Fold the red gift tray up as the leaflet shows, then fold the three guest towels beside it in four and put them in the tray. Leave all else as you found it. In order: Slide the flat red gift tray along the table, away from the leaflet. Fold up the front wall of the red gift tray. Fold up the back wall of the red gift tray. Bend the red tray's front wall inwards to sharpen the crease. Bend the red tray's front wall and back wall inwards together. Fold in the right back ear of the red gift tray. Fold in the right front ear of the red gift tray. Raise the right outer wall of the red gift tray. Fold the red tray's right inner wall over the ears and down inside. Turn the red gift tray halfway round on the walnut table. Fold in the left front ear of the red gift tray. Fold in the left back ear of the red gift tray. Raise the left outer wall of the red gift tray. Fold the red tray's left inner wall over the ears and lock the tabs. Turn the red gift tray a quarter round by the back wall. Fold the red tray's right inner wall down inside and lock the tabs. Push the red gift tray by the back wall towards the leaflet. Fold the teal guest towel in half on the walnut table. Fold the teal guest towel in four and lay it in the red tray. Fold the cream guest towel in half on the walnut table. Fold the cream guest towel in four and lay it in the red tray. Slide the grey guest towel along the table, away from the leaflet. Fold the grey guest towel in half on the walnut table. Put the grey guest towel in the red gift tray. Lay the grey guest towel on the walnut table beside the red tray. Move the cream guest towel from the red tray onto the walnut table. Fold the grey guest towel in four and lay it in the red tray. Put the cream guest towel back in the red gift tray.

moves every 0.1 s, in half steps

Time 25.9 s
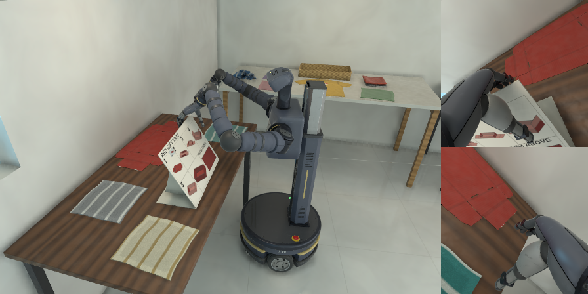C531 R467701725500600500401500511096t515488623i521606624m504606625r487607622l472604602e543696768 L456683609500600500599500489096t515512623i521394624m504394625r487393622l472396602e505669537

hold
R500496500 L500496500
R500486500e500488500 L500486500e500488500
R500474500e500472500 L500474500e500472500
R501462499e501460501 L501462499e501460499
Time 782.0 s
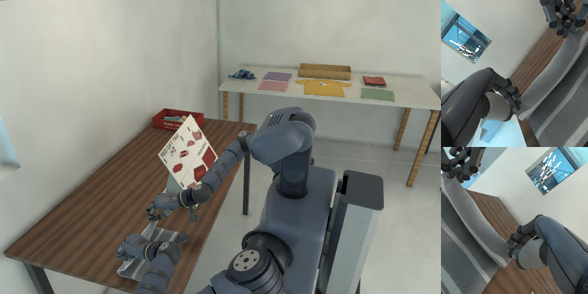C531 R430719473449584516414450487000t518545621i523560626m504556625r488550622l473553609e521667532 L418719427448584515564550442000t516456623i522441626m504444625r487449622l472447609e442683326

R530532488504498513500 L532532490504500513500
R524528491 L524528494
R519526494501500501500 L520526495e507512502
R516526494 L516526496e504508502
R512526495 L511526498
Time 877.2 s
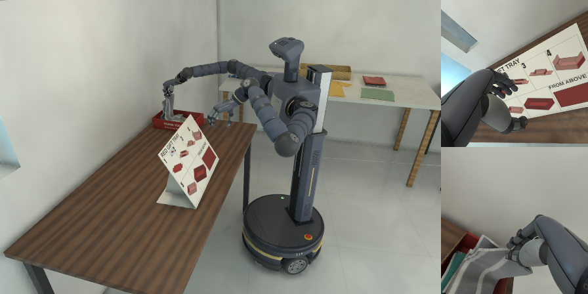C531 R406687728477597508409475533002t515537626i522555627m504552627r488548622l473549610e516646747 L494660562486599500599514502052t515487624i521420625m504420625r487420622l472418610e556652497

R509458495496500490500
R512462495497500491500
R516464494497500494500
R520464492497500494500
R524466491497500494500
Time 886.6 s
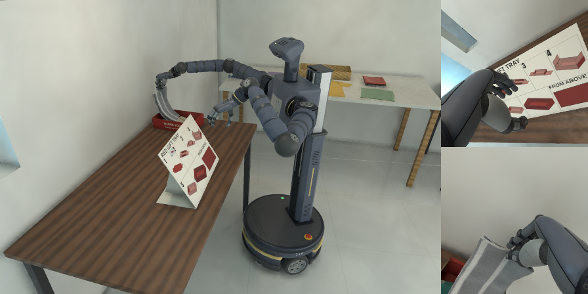C531 R394676731467594512412465532001t515537626i522555627m504552627r488548622l473549610e509643741 L494660562486599500599514502052t515487624i521420625m504420625r487420622l472418610e556652497

R491494503503500506500
R491494503
hold
hold
hold
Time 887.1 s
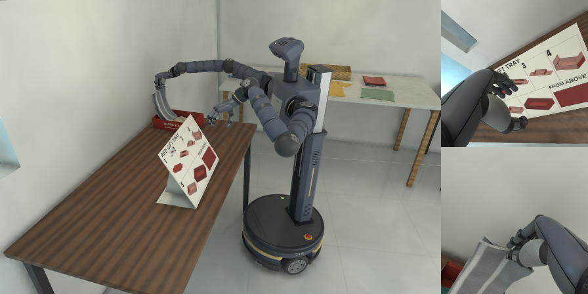C531 R392675731465593513413463531001t515537626i522555627m504552627r488548622l473549610e508643740 L494660562486599500599514502052t515487624i521420625m504420625r487420622l472418610e556652497

hold
hold
hold
R501500501
hold
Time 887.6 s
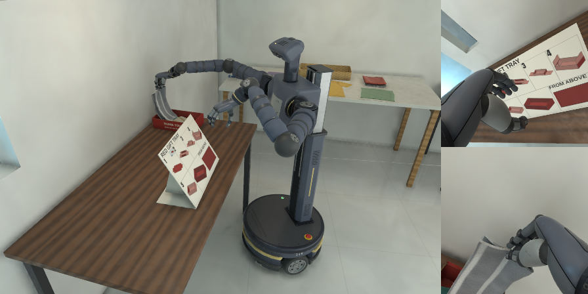C531 R393675731465593513413463531001t515537626i522555627m504552627r488548622l473549610e509643740 L494660562486599500599514502052t515487624i521420625m504420625r487420622l472418610e556652497

R500500500
hold
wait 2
R509484497500500497500
R519470494497500494500
R526464492496500493500e511480506
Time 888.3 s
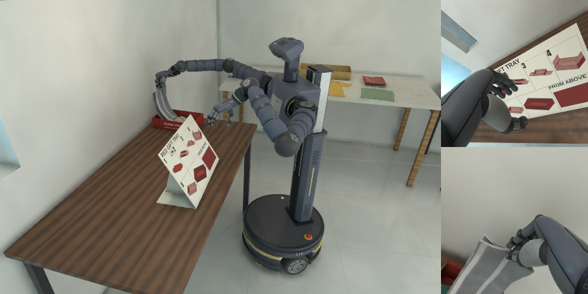C531 R394672731467594512412465532001t515537626i522555627m504552627r488548622l473549610e509642741 L494660562486599500599514502052t515487624i521420625m504420625r487420622l472418610e556652497

R526468492496500490500
R527470491496500490500
R529472490497500491500
R530472491497496491500
R534470490497492491500
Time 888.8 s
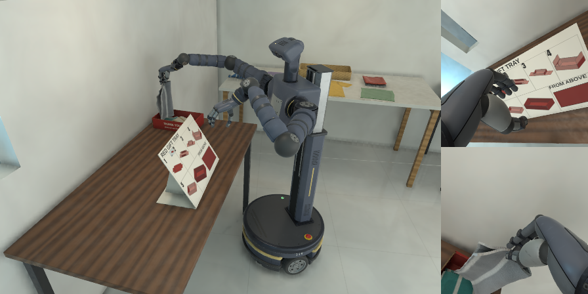C531 R402665728474596509409473531001t515537626i521555627m504552627r488548622l473549610e512639743 L494660562486599500599514502052t515487624i521420625m504420625r487420622l472418610e556652497

R539472489496492490500
R540472487496492490500
R539476489498490489500
R539480489499490490500
R536486489497492491500
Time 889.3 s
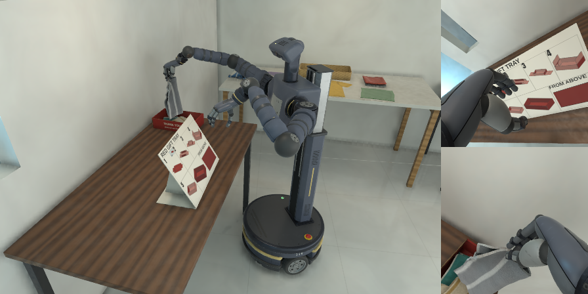C531 R413658725483598505405482524001t515537626i521555627m504552627r488548622l473549610e517638746 L494660562486599500599514502052t515487624i521420625m504420625r487420622l472418610e556652497

R533492488497492494500
R532496490497492494500
R530496491500492494500
R530496491500492494500
R529496490499492496500
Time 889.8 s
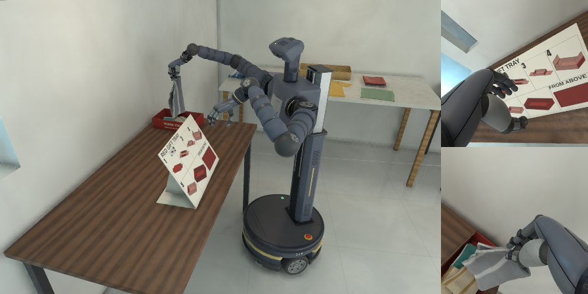C531 R421657722487599503402487517001t516537626i521555627m504552627r488548622l473549610e521639749 L494660562486599500599514502052t515487624i521420625m504420625r487420622l472418610e556652497

R527498491499492496500
R524498491499492496500
R520500492499492496500
R519500494499492496500
R516500496500494497500
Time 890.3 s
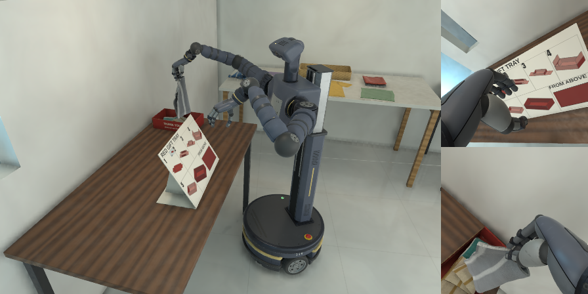C531 R428657720490600501401490510001t516537626i521555627m504552626r488548622l473549610e524640751 L494660562486599500599514502052t515487624i521420625m504420625r487420622l472418610e556652497

R514502495
R514508495500498500500
R513512496499498501500
R509516497
R504516499500498500500
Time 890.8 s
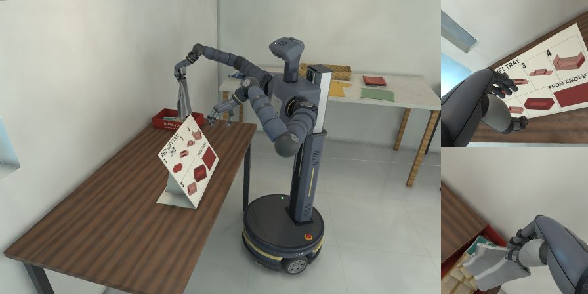C531 R431659719490600501401490508001t516537626i521555627m504552626r488548622l473549610e526642753 L494660562486599500599514502052t515487624i521420625m504420625r487420622l472418610e556652497

R501518499501500501500
R499518501
R494520503500502503500
R490522504500502503500
R487524504501502504500e506502503
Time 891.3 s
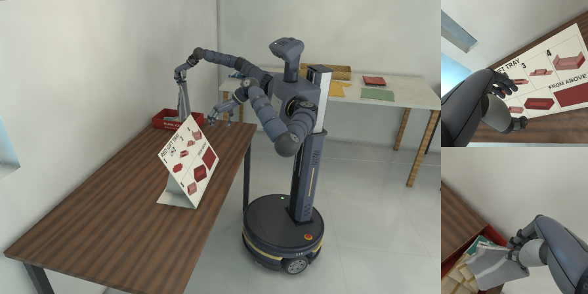C531 R430664719488599501401488509001t516537626i521555627m504552626r488548622l473549610e527644754 L494660562486599500599514502052t515487624i521420625m504420625r487420622l472418610e556652497

R486524505501504504500e500498500
R484522504501504504500
R484522504500506506500
R483522505500506506500
R480522508501506504500
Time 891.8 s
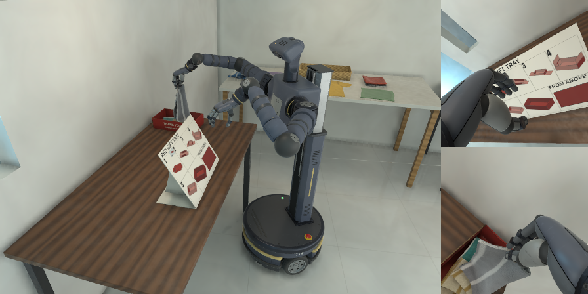C531 R425670721484599502402484513001t516537626i521555627m504552626r488548622l473549610e527645754 L494660562486599500599514502052t515487624i521420625m504420625r487420622l472418610e556652497

R477522508501506504500
R477522508500506506500
R476520506500506506500
R477520508501506504500
R477520508503506506500
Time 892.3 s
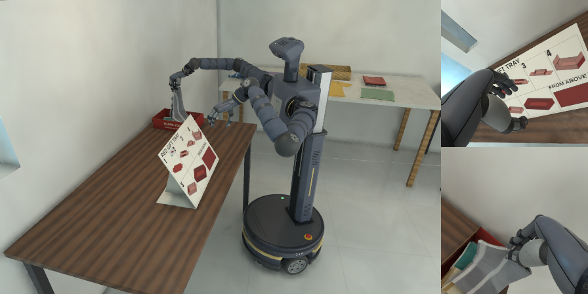C531 R419676723480598504404480518001t515537626i521555627m504552627r488548622l473549610e524645752 L494660562486599500599514502052t515487624i521420625m504420625r487420622l472418610e556652497

R477520508501506507500
R477518508500506506500
R479518506501506504500
R479518506503504506500
R479516506501504507500
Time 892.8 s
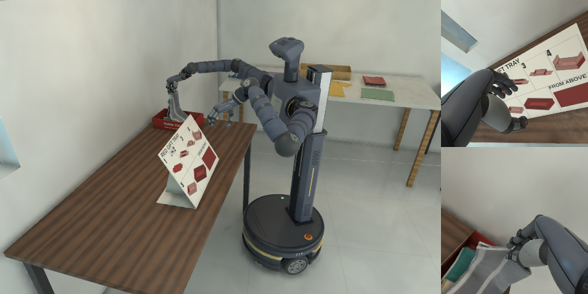C531 R413681725475597506406475523001t515537626i521555627m504552627r488548622l473549610e521646751 L494660562486599500599514502052t515487624i521420625m504420625r487420622l472418610e556652497

R479516506501504507500
R480514508503504506500
R480514508503504506500
R480514508501506504500
R481512506501506504500
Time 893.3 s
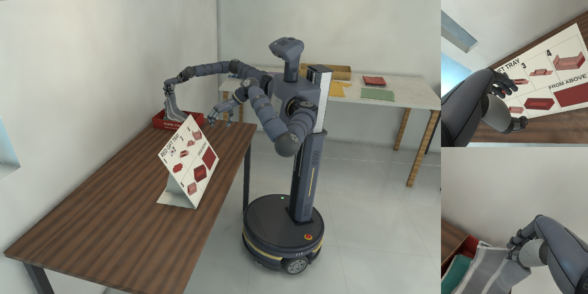C531 R407685727471595509408469526001t515537626i522555627m504552627r488548622l473549610e518647749 L494660562486599500599514502052t515487624i521420625m504420625r487420622l472418610e556652497

R483510505500504506500e490496493
R483508505501504507500
R484506504
R486508505503504503500
R486506505
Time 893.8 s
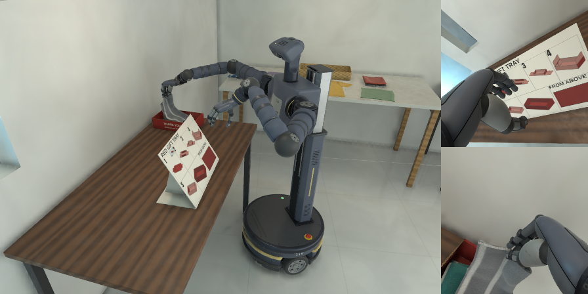C531 R402688728467594511411465529001t515537626i522555627m504552627r488548622l473549610e515646746 L494660562486599500599514502052t515487624i521420625m504420625r487420622l472418610e556652497

R486504502501502504500
R487504504501502504500
R489504502500504503500
R490502504500504503500
R493500501
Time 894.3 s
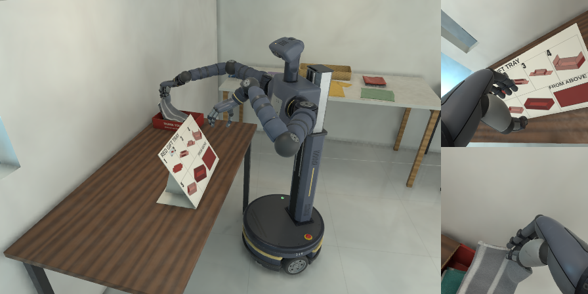C531 R398689729465593512413463531001t515537626i522555627m504552627r488548622l473549610e513647745 L494660562486599500599514502052t515487624i521420625m504420625r487420622l472418610e556652497

R497500500501500501500
hold
hold
hold
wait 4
R507478499499500496500
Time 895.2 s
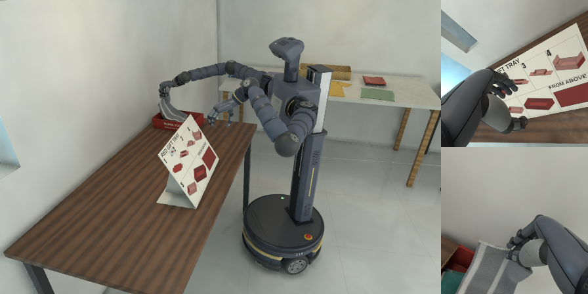C531 R398689729464593513413462531001t515537626i522555627m504552627r488548622l473549610e512647744 L494660562486599500599514502052t515487624i521420625m504420625r487420622l472418610e556652497

R513456496497500491500
R520444495496500490500
R523444495496500490500
R524444497497500491500
R526444498497498491500e513476505
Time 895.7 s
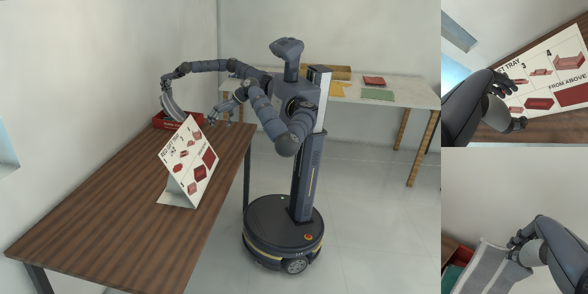C531 R403676728472595510410470532001t515537626i522555627m504552627r488548622l473549610e514643745 L494660562486599500599514502052t515487624i521420625m504420625r487420622l472418610e556652497

R528440498496494490500
R531436498495492488500
R537434499496490487500
R541438500498488489500
R544446500498488489500
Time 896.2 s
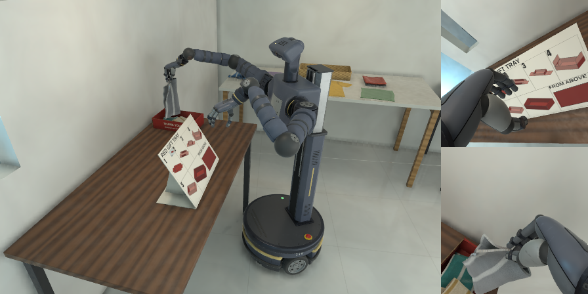C531 R413660728481598505405480525001t515537626i521555627m504552627r488548622l473549610e518638747 L494660562486599500599514502052t515487624i521420625m504420625r487420622l472418610e556652497

R547458500498488489500
R549472503499480490500
R552484509499474493500
R557488521500470494500
R561490528500468494500
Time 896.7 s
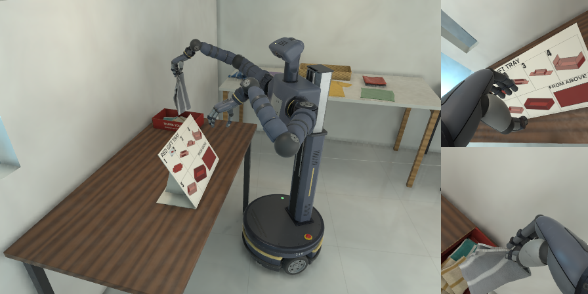C531 R427652730488599502401488506001t516537626i521555627m504552626r488548622l473549610e526640752 L494660562486599500599514502052t515487624i521420625m504420625r487420622l472418610e556652497

R564490533500468494500
R565492535500468494500
R567494536500470494500
R568496538500470494500
R567496536500468494500
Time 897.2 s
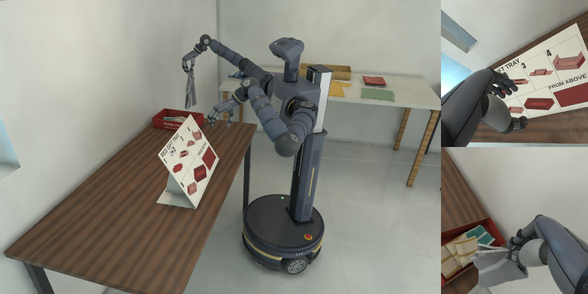C531 R444651739492600499403492478001t516537626i521555627m504552626r488548622l473549610e537648758 L494660562486599500599514502052t515487624i521420625m504420625r487420622l472418610e556652497

R565496535500468494500
R563500532502468493500
R564502531503468494500
R567504531503468494500
R570506534503470494500
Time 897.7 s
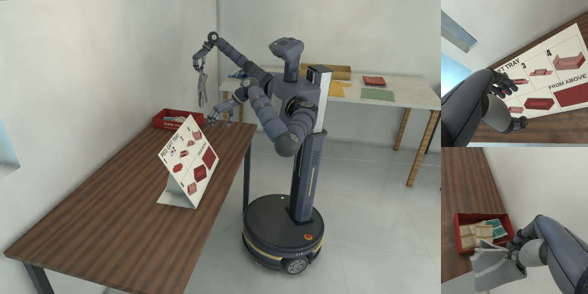C531 R462651748497600499414497450001t517537626i521555627m504551626r488548622l473549610e544653761 L494660562486599500599514502052t515487624i521420625m504420625r487420622l472418610e556652497

R570510534503470494500
R568512532503468494500
R564512531503468494500e513522502 Le499500499
R561514528504468496500
R554516523504470496500
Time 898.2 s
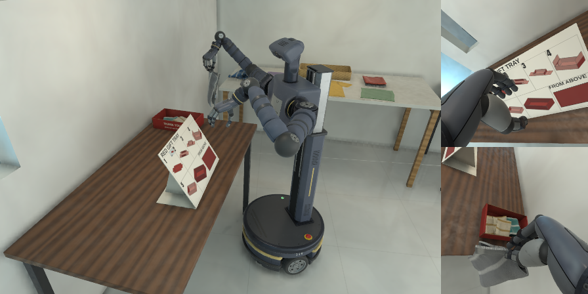C531 R480654757500600502432502427001t517537626i521555627m504551626r488548622l473549610e549659762 L494660562486599500599514502052t515487624i521420625m504420625r487420622l472418610e556652497

R549518517503470494500e520504504
R541520509503472494500e524496505
R534526504506474495500e532492505
R528536501506480495500e534500504
R527548500507484496500e539504504
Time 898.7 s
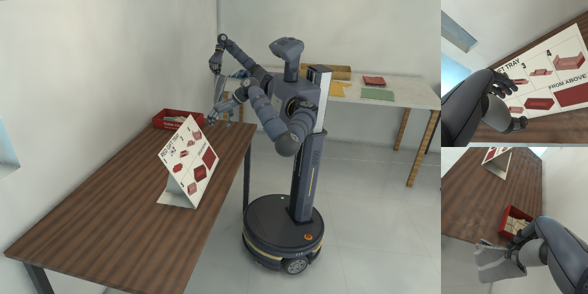C531 R491661760503600507451508413001t518537626i521555627m504551626r488548622l473549610e556659763 L494660562486599500599514502052t515487624i521420625m504420625r487420622l472418610e557652497

R524562499506486497500e549506503
R521572499506488497500e554500502
R520578498507488496500
R517578498507488496500
R510574499506488497500
